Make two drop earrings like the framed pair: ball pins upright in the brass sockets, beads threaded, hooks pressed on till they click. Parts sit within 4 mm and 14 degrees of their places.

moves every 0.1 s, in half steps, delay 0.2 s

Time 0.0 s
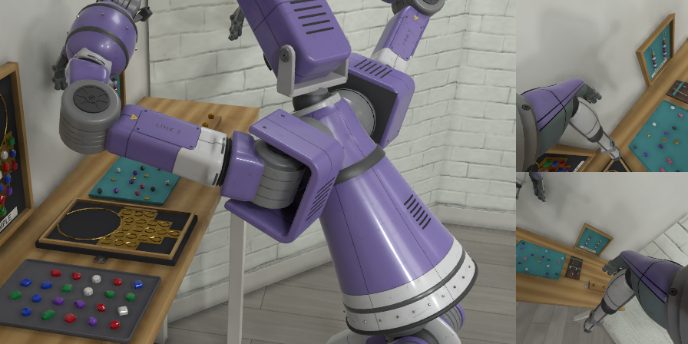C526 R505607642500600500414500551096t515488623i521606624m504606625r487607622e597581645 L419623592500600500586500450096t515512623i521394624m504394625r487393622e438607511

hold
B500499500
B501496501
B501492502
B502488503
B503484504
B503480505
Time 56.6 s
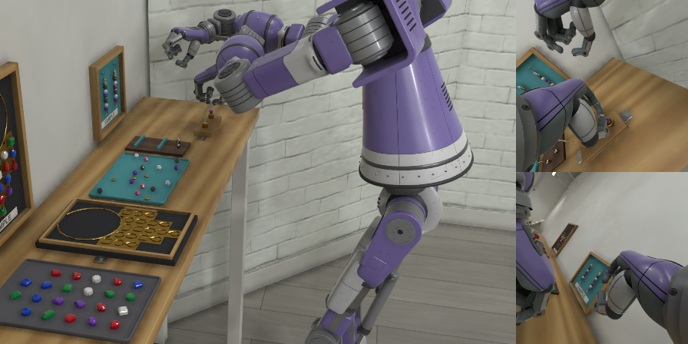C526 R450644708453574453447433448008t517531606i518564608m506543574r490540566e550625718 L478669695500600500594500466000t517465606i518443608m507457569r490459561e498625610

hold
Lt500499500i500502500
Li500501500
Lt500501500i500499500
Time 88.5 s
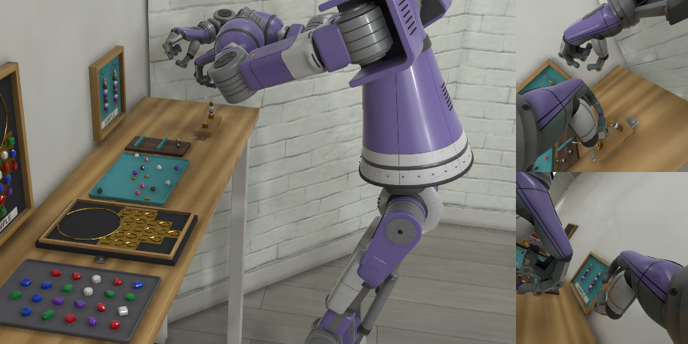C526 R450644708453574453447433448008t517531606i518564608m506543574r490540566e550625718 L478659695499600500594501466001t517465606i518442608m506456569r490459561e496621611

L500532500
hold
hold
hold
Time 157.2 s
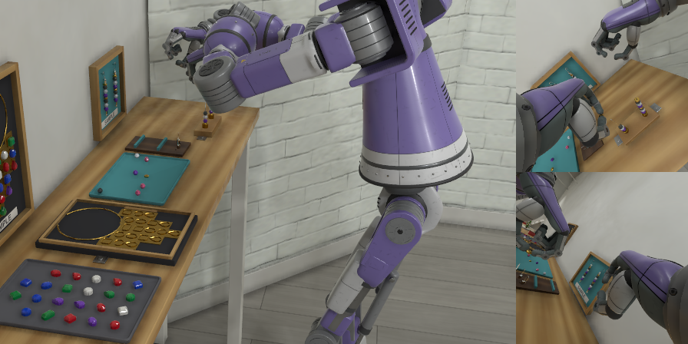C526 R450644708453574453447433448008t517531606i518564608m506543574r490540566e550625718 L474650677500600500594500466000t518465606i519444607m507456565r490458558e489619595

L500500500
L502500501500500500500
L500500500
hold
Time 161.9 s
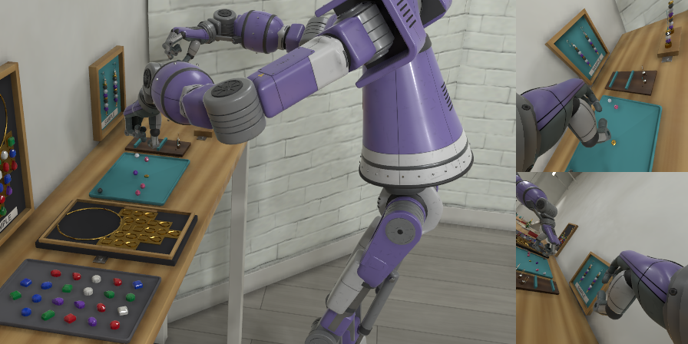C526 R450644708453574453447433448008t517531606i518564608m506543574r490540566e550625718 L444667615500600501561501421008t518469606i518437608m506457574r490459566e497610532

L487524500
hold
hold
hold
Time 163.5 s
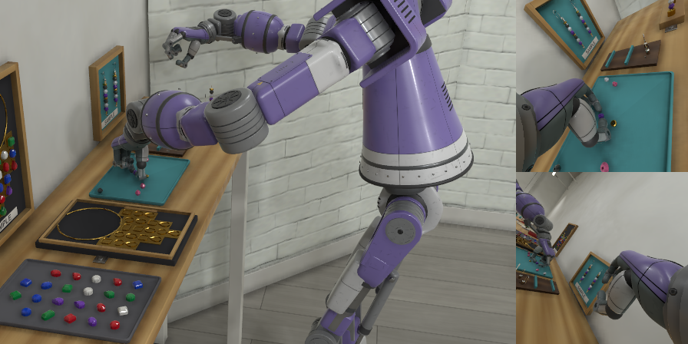C526 R450644708453574453447433448008t517531606i518564608m506543574r490540566e550625718 L438683610500600501558501418008t518469606i518437607m506457574r490459566e498615535

hold
Li499499501
hold
Lt499501501
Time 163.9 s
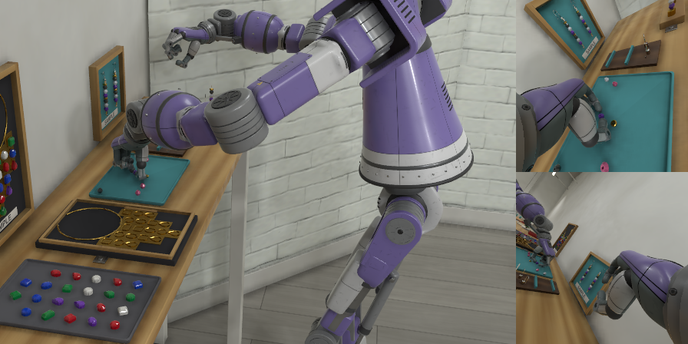C526 R450644708453574453447433448008t517531606i518564608m506543574r490540566e550625718 L438683610500600501558501418008t518469606i518437607m506457574r490459566e498615535

Lt500495501i500504501
hold
Lt500496500i500505500
Lt500498500i501505500
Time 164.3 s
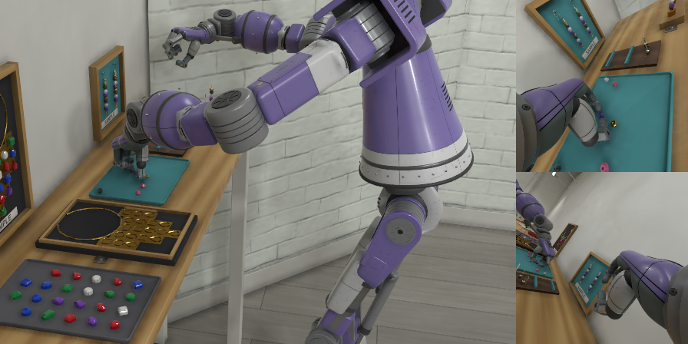C526 R450644708453574453447433448008t517531606i518564608m506543574r490540566e550625718 L438683610500600501558501418005t517467607i518438608m506457574r490459566e498615535

Lt500500499i500503500
Lt500501499i500502499r500500499
L501496498i500501499m500500498r500500497
L502480501t500498499i500502499m500500497
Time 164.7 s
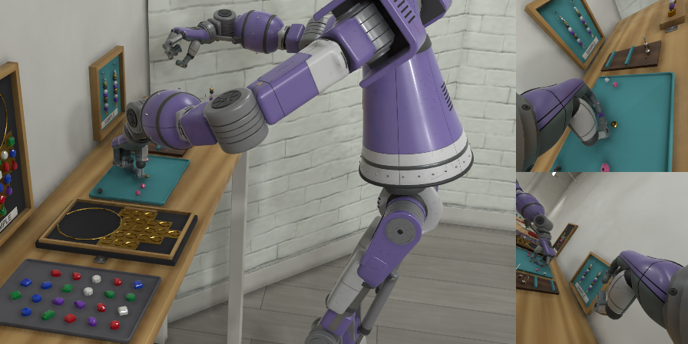C526 R450644708453574453447433448008t517531606i518564608m506543574r490540566e550625718 L438683611500600501558501418002t517466606i518442608m506457574r490459566e498615535

L505464512500498500500r500500497
L515462528500492500500m500500497e492486501
L527464549500488500500r500499498
L538462570500482500500m500499498
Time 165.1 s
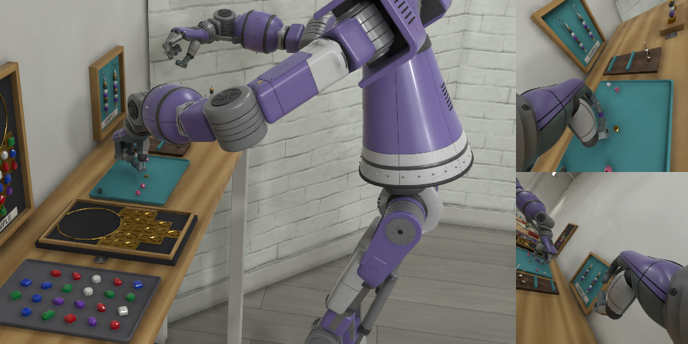C526 R450644708453574453447433448008t517531606i518564608m506543574r490540566e550625718 L439678612500600501559501419002t517466606i518442607m506457571r490459562e497614535

L545458584500478500500
L545458587500478500500t501498499
L546458585500478500500
L548460587500478500500
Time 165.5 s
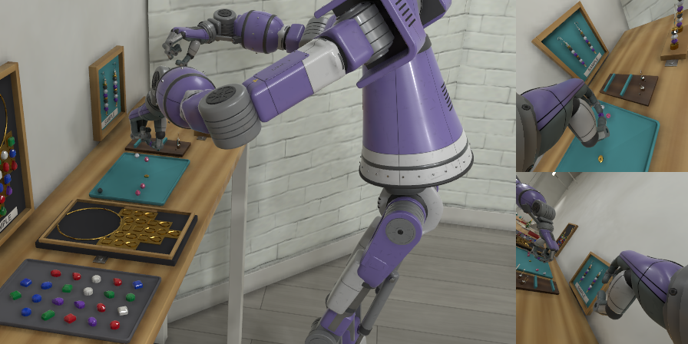C526 R450644708453574453447433448008t517531606i518564608m506543574r490540566e550626718 L447670627500600501569501428002t517466606i518442607m506456568r490458561e495615539

L548460587500478500500
L546460585498478499500e477508587
L546458588500478500500e478502596
L546460588500478500500
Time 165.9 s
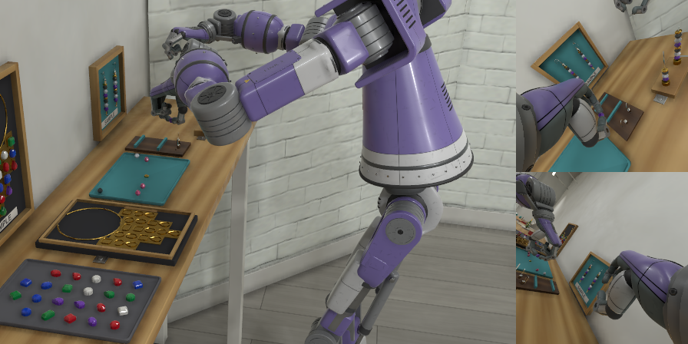C526 R450644708453574453447433448008t517531606i518564608m506543574r490540566e550625718 L458660647500600500581501442002t518465606i518442607m506456568r490458561e489620558

L548462587498478499500
L546460585500478500500
L546468582500478500500
L541486573500480500500
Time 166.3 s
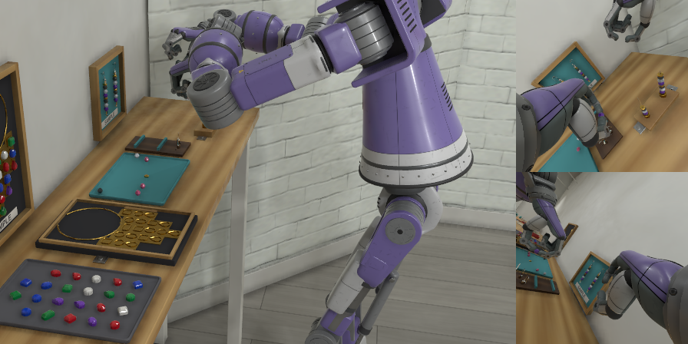C526 R450644708453574453447433448008t517531606i518564608m506543574r490540566e550625718 L468651666500600501590500456002t518465606i518442607m506456568r490458561e487620580

L530504554500484500500e512498570
L516520531
L504522511
L502514501
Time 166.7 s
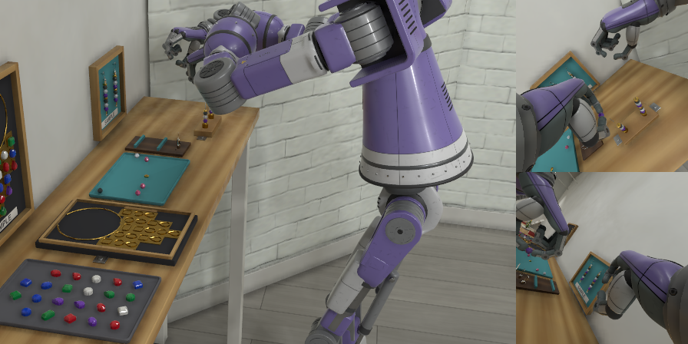C526 R450644708453574453447433448008t517531606i518564608m506543574r490540566e550625718 L474650677500600500594500466002t518465606i518442607m506456568r490458561e489620594

hold
hold
L500502500
hold
hold
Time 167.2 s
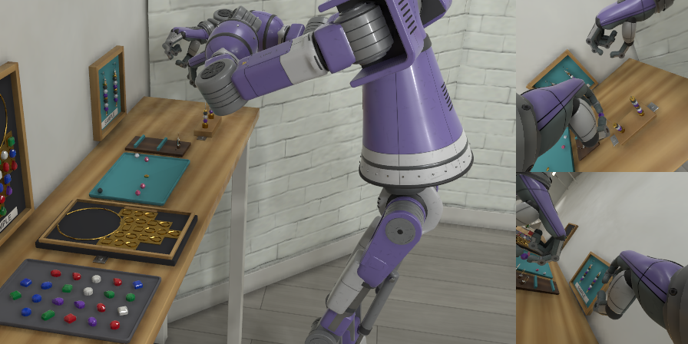C526 R450644708453574453447433448008t517531606i518564608m506543574r490540566e550625718 L475653678500600501594501466002t518465606i518442607m506456568r490458561e489621595

hold
L500504500
L498510499
L498514499
L498516499
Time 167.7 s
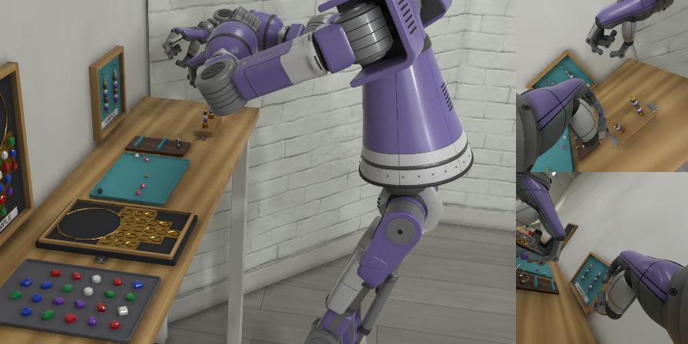C526 R450644708453574453447433448008t517531606i518564608m506543574r490540566e550625718 L475653678500600501594500466002t518465606i518442607m506456568r490458561e490621595

L500524500
L500534500
L500544500
L500546500
